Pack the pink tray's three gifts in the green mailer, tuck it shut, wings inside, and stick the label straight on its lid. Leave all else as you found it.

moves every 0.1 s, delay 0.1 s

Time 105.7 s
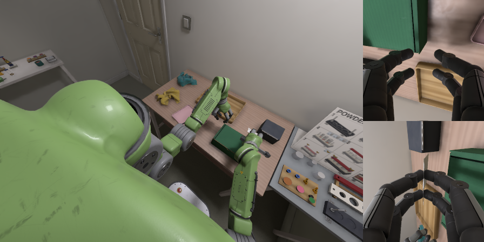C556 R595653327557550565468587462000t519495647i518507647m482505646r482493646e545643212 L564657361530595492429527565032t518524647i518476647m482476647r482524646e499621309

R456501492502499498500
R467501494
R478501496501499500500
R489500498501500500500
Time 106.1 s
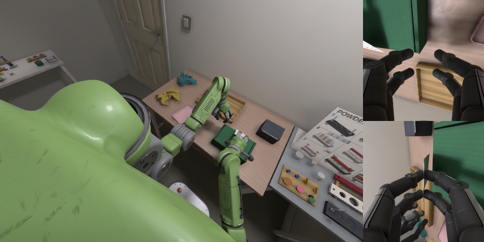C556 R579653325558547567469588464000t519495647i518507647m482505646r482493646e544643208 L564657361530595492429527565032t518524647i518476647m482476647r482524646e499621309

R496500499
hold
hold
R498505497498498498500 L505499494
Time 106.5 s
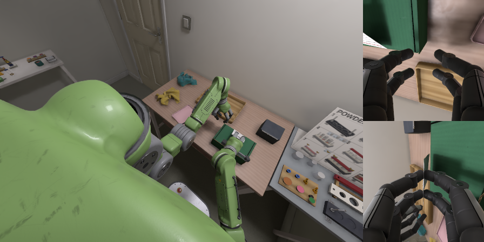C556 R577654324558547567469588465000t519495647i518507647m482505646r482493646e544643208 L564657361530595492429527565032t518524647i518476647m482476647r482524646e499621309

R496511494496496496500 L513499487
R496512494497497497500 L523500478499500501500
R497510495 L531500471
R497509496 L537500466499500501500
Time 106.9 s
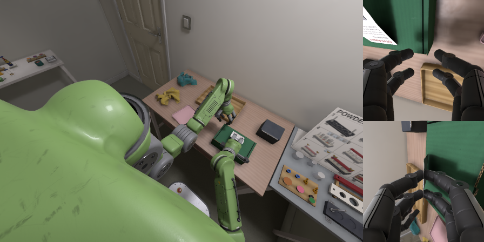C556 R576658323557547567474588460000t519495647i518507647m482505646r482493646e545644205 L571658355529595492429527565032t518524647i518476647m482476647r482524646e504621306

R497508496 L540499464
R497507496 L539500464499500500500
R498505497 L534503468499500501500
R498504498 L520511478499500501500
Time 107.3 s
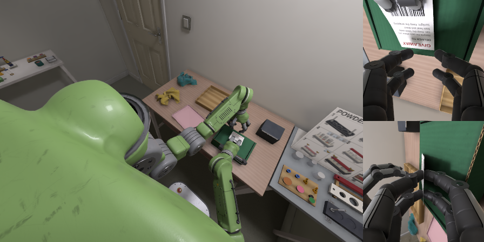C556 R575661322557547567474588460000t519495647i518507647m482505646r482493646e544644203 L588658340527596490429527565032t518524647i518476647m482476647r482524646e512620302

R498503498 L507519488498500500500
R498502499i500482491m500486493r500515492 L499519495
L497513498
L498507499500500500500
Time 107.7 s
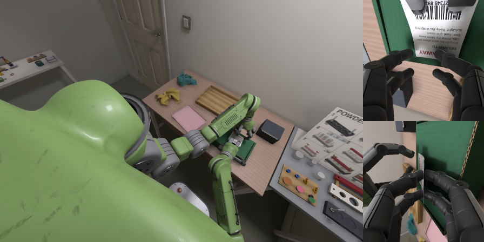C556 R574663321557547567474588460000t519495647i518506647m482505646r482493646e544644203 L591665336526596488428528564032t518524647i518476647m482476647r482524646e512622301

hold
L499503499
Lt500502501
Rt500509496i500486494m500489495r500511495
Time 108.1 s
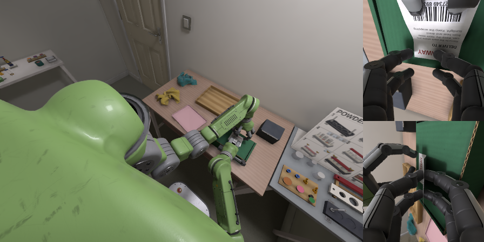C556 R574663321557547567474588460000t519495647i518506647m482505646r482493646e545644203 L591666336526596489428527564030t518522646i518476647m482476647r482524646e513622301

Rt500503498i500495498m500496498r500504498 Lt500503502
Rt500499500i500501500m500501500r500499500
Rt500499500m500501500r500499500 Lt500504502
Rt500498500i500502500m500502500r500499500
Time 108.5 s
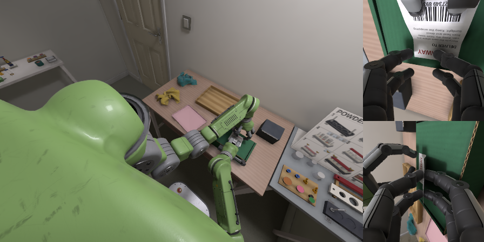C556 R574663321557547567474588460000t519494647i518508647m482506646r482492646e545644203 L592665336526596489428527564030t518522646i518476647m482476647r482524646e513622301

Rt500498500i500503500m500502500r500498500 Lt500505501
Rt500494500i500506500m500506500r500494500
Rt500490500i500511500m500509500r500490500
Rt500492500i500511500m500508500r500493500 Lt500505502
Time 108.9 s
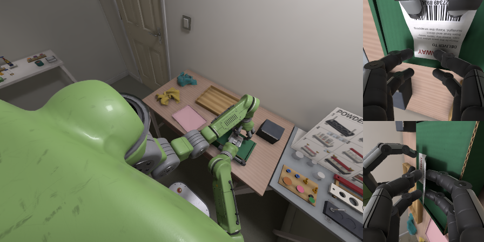C556 R574663321557547567474588460009t519488647i518513647m482512646r482486646e545644203 L592665336526596488428527564030t519523646i518476647m482476647r482524646e513622301

Ri500509499r500497500
Ri500506499 Lt500506502
hold
Ri500501500
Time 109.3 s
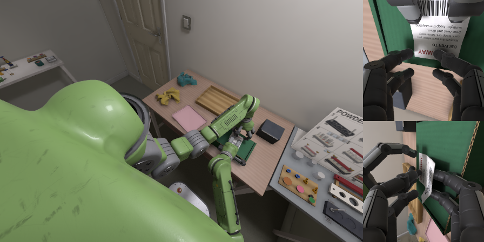C556 R574663322557547567474588460022t519483647i518522646m482517646r482483646e545644203 L592665336526596488428527564030t519523646i518476647m482476647r482524646e513622301

Ri500500501
Ri500499501 Lt500507502
Ri500498500
Ri500497500
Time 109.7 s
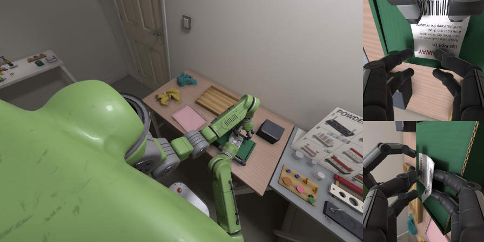C556 R574663321557547567474588460021t519483647i518521647m482517646r482483646e545644203 L592665336526596488428527564031t519523647i518476647m482476647r482524646e513622301

R500499499i500497500
R497497496502501502500 Lt499507501
R494495492503503504500i500498500
R486495483503503503500 Lt499508502
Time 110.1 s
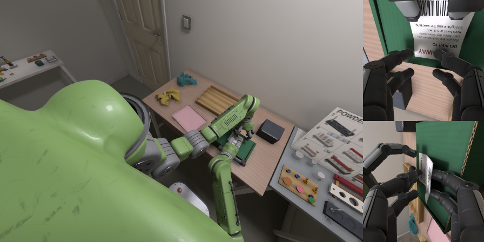C556 R573662320557547567471588463020t519483647i518519647m482517646r482483646e545644202 L591665336526596488428527564031t519523646i518476647m482476647r482524646e513622301

R479498475i500497499
R475506471500500500500i500496499 L496502497501500499500
R475515471499500501500 L493501493502501499500
R484527482498500501500 L489502488502501498500
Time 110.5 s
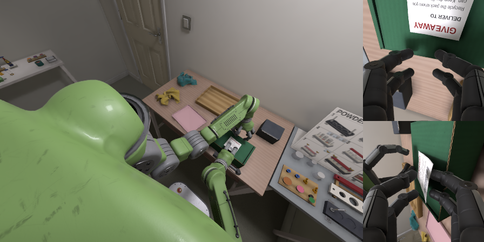C556 R564664309557548567469588464017t519483647i518516647m482517646r482483646e548643193 L590665335526596489429527565033t518526647i518476647m482476647r482524646e511623300

R495535495498500502500 L486502485502500497500
R502532504i500504501 L484503482502500498500t501503501
R506523508i500516507m500504502 L483503482502500498500
R506513506i500511503r500502500 L483503482502500498500t501501500
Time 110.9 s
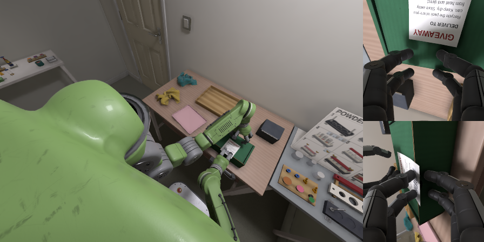C556 R564674310556548567468588463019t519479647i518514646m482516646r482480646e549644194 L585665329530595494430526566036t517528648i518476647m482476647r482524646e504629294

R504511502498500501500t500504499i500504501m500501500r500504500 L484503481501500498500
Rt500505499i500495499m500496499r500504500 L484504479500500499500t503498499
Rt500507498i500489497m500490497r500508498 L484506479499499500500t505496499
L487508484t506494499
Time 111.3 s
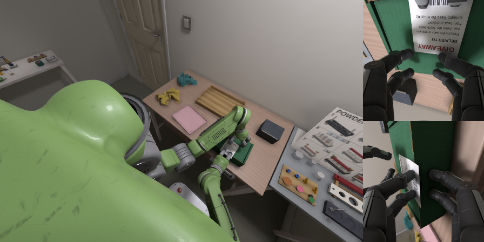C556 R564674310556548567469588463019t519479647i518513646m482515646r482478647e549644194 L580665323534594497432526568035t516528647i518476647m482476647r482524646e496633289

Rm500493498 Lt503496499
L500505499t503497499
Lt503496499
hold
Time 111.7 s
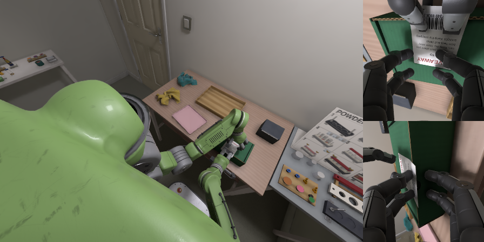C556 R564674310557548567469588463016t519478647i518510645m482512645r482477647e549644194 L579665322533594497431526567033t519526646i518476647m482476647r482524646e496633288

hold
R501506496t500508498i500498499m500497499r500509498 L500496499t501500500i500496500m500496500r500503500
R500503489t500503499i500499499m500499499r500503499 L498489500t500506500i500491500m500491500r500509500
R503497479t500499500i500502501m500502501r500499500 L489482506t499508501
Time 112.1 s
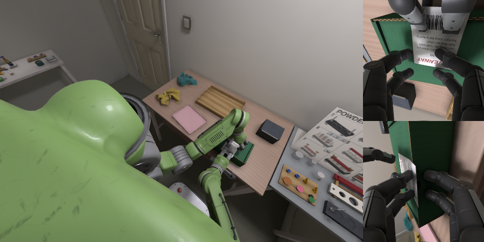C556 R564674308556549567468587463015t519478647i518508644m482510644r482477647e549643192 L578663321533594496431527567037t521526646i518473647m482473647r482527647e496632288

R508490472t500499500i500503501m500503501r500499500 L476482509t498507501
R514484470t500498500i500504501m500504501r500498500 L466484512
R518481470t500495500i500512501m500511501r500494500 L462488514t499501500
R520481471t500490500i500519501m500517501r500489500 L461491515
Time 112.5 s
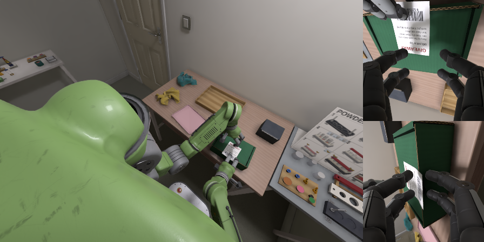C556 R569669296556550566467586462023t519475647i518514645m482515645r482475647e551639179 L565657326533594496431527567049t519533647i518467647m482467647r482533647e489632287

R521482472t500491500i500519501m500517501r500490500e497491482 L462492516e482494496
R521483474t500495500r500495500e488488471 L463492516
R520484475 L464493515
R515487480m500503500 L472494511
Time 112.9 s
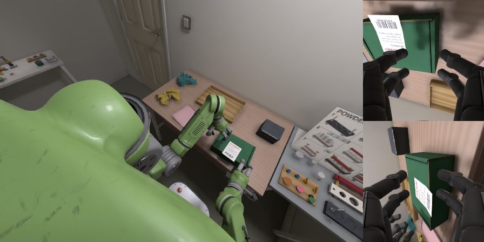C556 R578662285556550566467586462049t519467647i518532646m482532646r482467647e546634166 L550654333533594496431527567049t519533647i518467647m482467647r482533647e482629285

R510492486 L480496507
R505495493 L490497504
hold
L500500501
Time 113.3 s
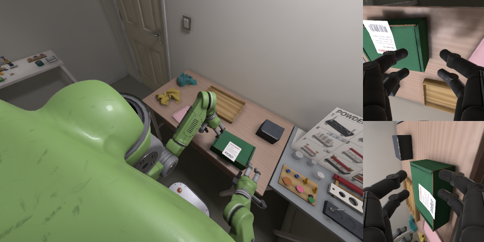C556 R581659281556550566468587462050t519467647i518532646m482533646r482467647e542632163 L545652335533594496431527567049t519533647i518467647m482467647r482533647e480629285

hold
hold
hold
R495503503498499501500t500507499i500495500m500495500r500506500 L505503499500499500500t500494500i500506500m500506500r500494500
R490506508495499503500t500512499i500489500m500489500r500512500 L512506498t500488500i500511500m500511500r500489500
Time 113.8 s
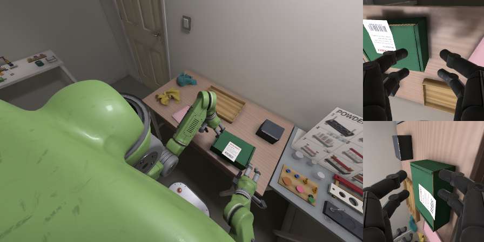C556 R581659281556550566467586462049t519467647i518532646m482533646r482467647e543632163 L545653335533594496430527567049t519533647i518467647m482467647r482533647e481629285

R486510514493498505500t500513499i500489500m500488500r500512499 L518509498500498501500t500487500i500512500m500512500r500488500
R483512517492497507500t500512500i500489500m500488500r500513500 L520510498500498501500t500488500i500512500m500512500r500488500
R481513519492497507500t500503499i500495499m500495499r500506498 L521510498500498501500t500494500i500505500m500506500r500495500
R482512519492497506500t500514495i500479492m500479492r500522492 L521510498500497500500t500497500i500505500m500505500r500495500
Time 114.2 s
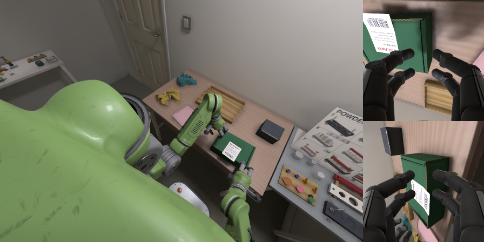C556 R574664287549561562462579452022t519482646i518520646m482520646r482481647e546637173 L553657334531595497428526565021t519517647i518481647m482481647r482520647e485630287

R483510518494498505500t500502500i500497500m500497500r500503500 L521510497500497500500t500496499i500504499m500504499r500496499
R485508517496499504500t500505499i500492498m500492498r500508498 L520510497500498500500t500493497i500510497m500509497r500491497
R487506517497499502500t500514494i500481491m500480491r500519491 L516512498500498500500t500500499i500501500m500501500r500498500
R489505517t500497502i500504503m500504503r500495503 L510513499t500503501
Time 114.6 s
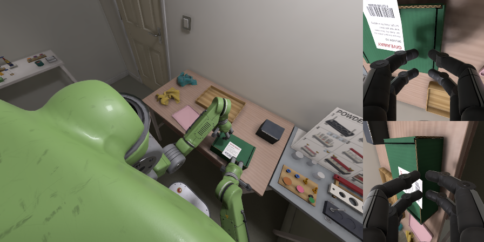C556 R568669295544569558459573445005t519489644i518510643m482510644r482492643e547640184 L562661334531595498426525562008t519512645i518488645m482487645r482513645e489632289

R490504515i500510505m500509504r500490504 L505512499
R492503512 L501509499
R495501507 L499507499
L499505499
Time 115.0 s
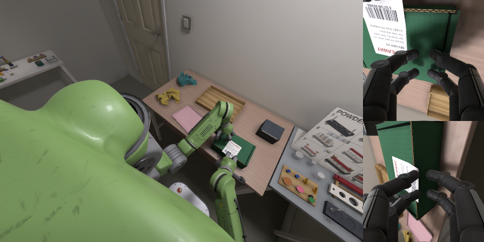C556 R564671301544569557459572444013t519485647i518514646m482514646r482486646e547642190 L564666333531595498425526561015t519516647i518485647m482485647r482515646e489633288

L499504499
hold
Lt500503501
hold
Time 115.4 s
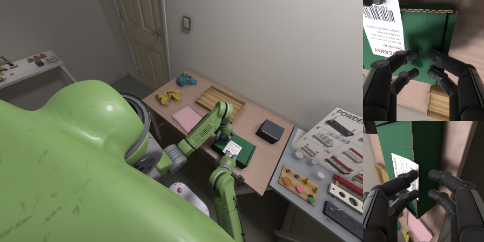C556 R564671301544569558459572444015t519485647i518515647m482515646r482485646e547642190 L564667334531595498425525561012t518513645i518485647m482485647r482515646e489633289

Lt500504502
R501499504500501501500 L499503499t500505502
R503499509500502501500 L499504499t500506502
R505499512 Lt500506503
R506500510 Lt500507503
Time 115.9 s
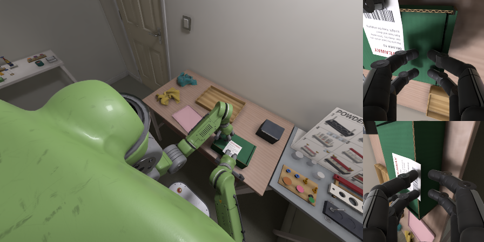C556 R565670304544570557457572445015t519485647i518515647m482515646r482485646e546642194 L564667334531595498425525562012t518513645i518485647m482485647r482515646e489633289

R505498507
R503498504 Lt500508503
R501495502 Lt500509503
R500493500 Lt500509504
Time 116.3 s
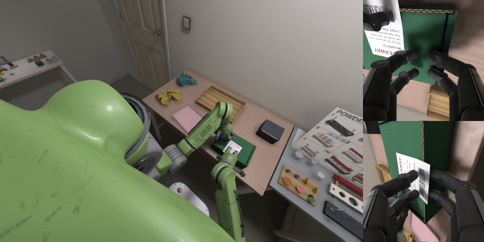C556 R567670307544570557457572445015t519485647i518515647m482515646r482485646e545643197 L564667334531595498425525561012t518513645i518485647m482485647r482515646e489633289

R501491500 Lt500510504
R501492501 Lt500510504
R502493504500504500500 Lt500510504
R503495506500507499500 L499505499t500511504
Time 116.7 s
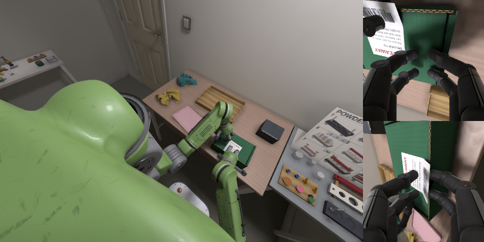C556 R567666307544570556457572445015t519485647i518515647m482515646r482485646e545642199 L564667334531595498425525561013t518514646i518485647m482485647r482515646e489633289

R502498505500505500500
R501499502500502500500 Lt500511503
hold
Lt500512503
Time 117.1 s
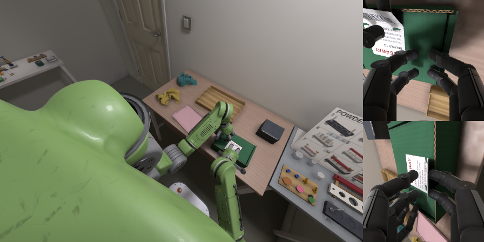C556 R568665309548569554454572448015t519485647i518515647m482515646r482485646e545643201 L564667334531595498425526561013t518514646i518485647m482485647r482515646e489633289

Rt500503500i500498500m500498500r500501500
R499501499t500505500i500495500m500495500r500504500
Rt500505500i500495500 Lt500512504
R498502499t500505500i500495500m500495500r500504500
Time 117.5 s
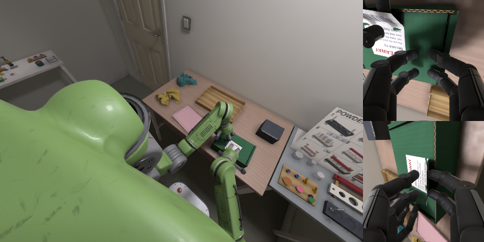C556 R568666308548569554454572448008t519488647i518513647m482513647r482487646e545643201 L564667334531595498425526561014t518515646i518485647m482485647r482515646e489633289

R498502498t500505500i500495500m500495500r500504500
R498502498t500505500i500495500m500495500r500504500 Lt500513504
R499502498t500504500i500495500m500495500r500504500
R499501499499500501500t500501499r500504500
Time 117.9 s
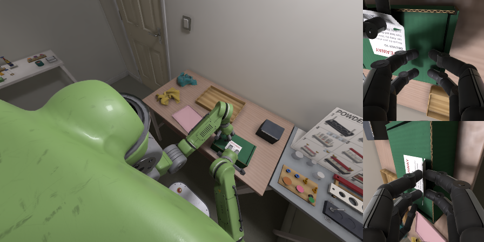C556 R568666308548569554454572448000t519493647i518508647m482507647r482491646e545643200 L565667334531595498425526561014t518515646i518485647m482485647r482515646e489633289

R500500500497500502500t500503499i500497499m500498499r500502500
R501497501t500507497i500491495m500492496r500507497
R501496501499500501500t500512494i500485492m500486492r500513493
R500495501t500513494i500482491m500484492r500515492
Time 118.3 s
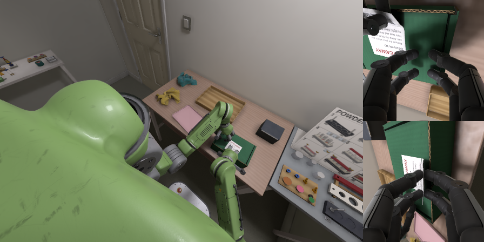C556 R568666308547572552453570446000t519494647i518507647m482506646r482493646e545642202 L565667334531595498425526561014t518515646i518485647m482485647r482515646e489633289

R500494501 Lt500512504
hold
hold
hold
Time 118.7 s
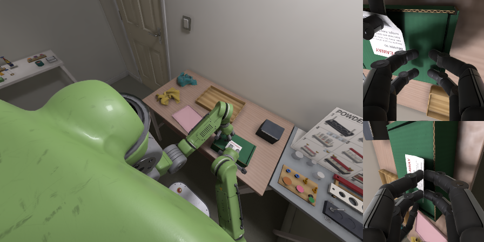C556 R568664308546572552452570446000t519495647i518506647m482505646r482494646e545642203 L564666334531595498425526561014t518515646i518485647m482485647r482515646e489633289

hold
hold
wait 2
R501496503501499499500 Lt500511503
R503491505502498499500
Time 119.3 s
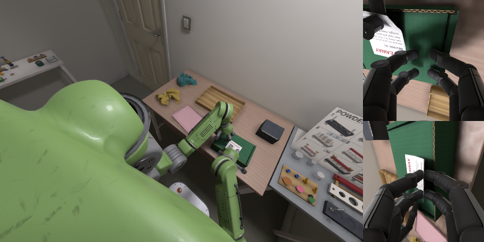C556 R568664308546572552453570446000t519495647i518506647m482505646r482494646e545642203 L565666334531595498425526561014t518515646i518485647m482485647r482515646e489633289

R505488506502498498500
R506488507503498498500 Lt501510503
R506487507503498498500
R505487506503498498500
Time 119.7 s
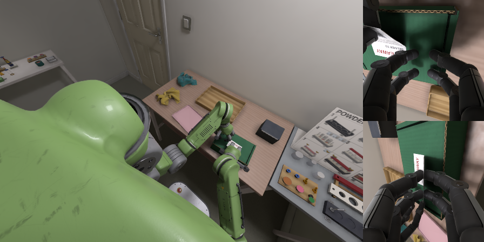C556 R570660311547569556456573447000t519495647i518506647m482505646r482494646e545642204 L565666334531595498425525561015t518516646i518485647m482485647r482515646e489633289

R505487506503498497500 Lt500509503
R505489507504498496500
R507492509508498494500
R508496511511499492500
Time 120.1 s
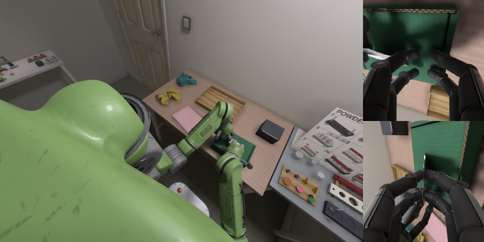C556 R573654314548563561461577450000t519495647i518506647m482505646r482494646e545642204 L564666334531595498425525561014t519516646i518485646m482485647r482515646e489633289

R507499510512499491500 Lt500509503
R505500509510500492500
R502500505506500496500 Li500497500
R500500503503500499500 Lt500508503
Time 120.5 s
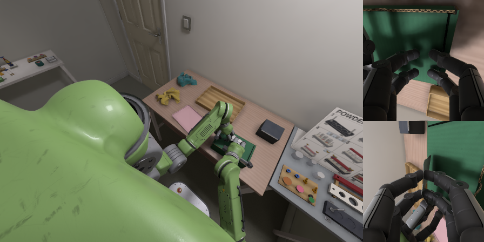C556 R576654318554548569471588462000t519495647i518506647m482505646r482494646e545643200 L564667334531595498425526561012t519515646i518487646m482485647r482515646e489633289

Li500496501
Li500495501
L499504499t500512503i500492501m500497500r500503500
L499500503t500519503i500485500m500491500r500509500
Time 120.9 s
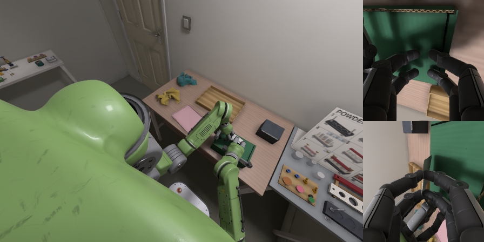C556 R576654318554547570471588463000t519495647i518506647m482505646r482494646e545643200 L564667334531595498425526561012t518514646i518486646m482485647r482515646e489633289

R499501500500500499500 L499494509t500520503i500484500
R497506499498498498500 L501489514t500518502i500485500
R496512497496496496500 L504484516i500489500
R497512495 L511480514501500502500t500496499i500495500
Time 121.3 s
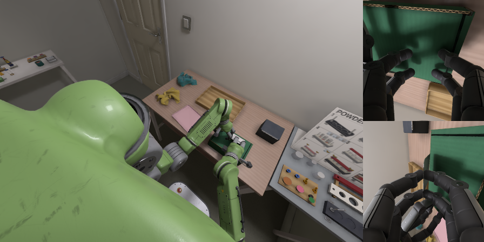C556 R575655318554547570474588461000t519495647i518506647m482505646r482493646e545643198 L564663338531595497426526561047t518535649i518472646m482477647r482523646e492631293

R497509494 L520482508502500505500t500490498i500501500
R497507495 L530490495504499509500t500490498i500506500
R497507496 L538498484506498512500t500494499i500507500
R498507496 L539504479506498514500
